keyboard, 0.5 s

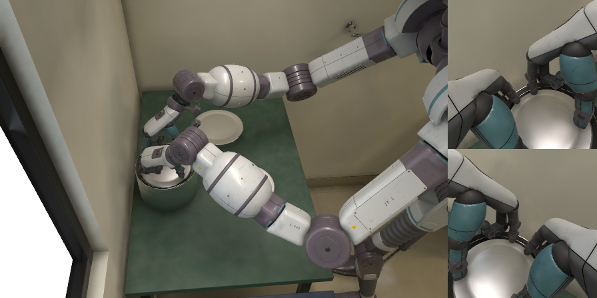R -203 1004 930, 5 98 -21, -96 -1 -29, 61, tips 21 3 154, 21 114 156, 9 54 92. L -197 1004 854, 3 97 23, 99 1 -14, 71, tips 22 4 153, 22 -120 154, 9 -54 93. Base. Camera 1141, 0 72 69, 100 0 0

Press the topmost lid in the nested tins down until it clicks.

R> f11 z10 thumb 1 0 0 L> f11 w1
